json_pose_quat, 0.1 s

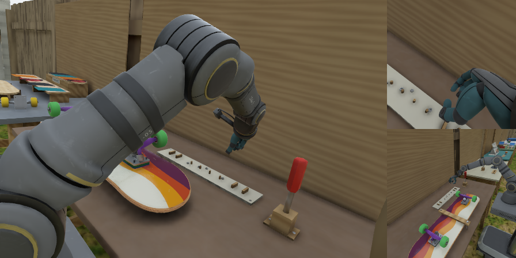R 644 108 118, 0 35 -94, 99 9 3, 11, tips 14 23 90, 15 56 91, 5 36 62. Base. Camera 35 -251 377, 72 64 -28, 68 -72 14
{"arm": {"position": [0.644, 0.108, 0.118], "rotation": [0.119, -0.660, -0.730, -0.129], "gripper": 0.011, "thumb": [0.014, 0.023, 0.090], "index": [0.015, 0.056, 0.091], "middle": [0.005, 0.036, 0.062]}, "base": [0.000, 0.000, 0.000]}

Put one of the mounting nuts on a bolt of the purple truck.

{"arm": {"position": [0.663, 0.159, 0.075], "rotation": [0.131, -0.613, -0.771, -0.113], "index": [0.014, 0.056, 0.091], "middle": [0.005, 0.037, 0.062]}}
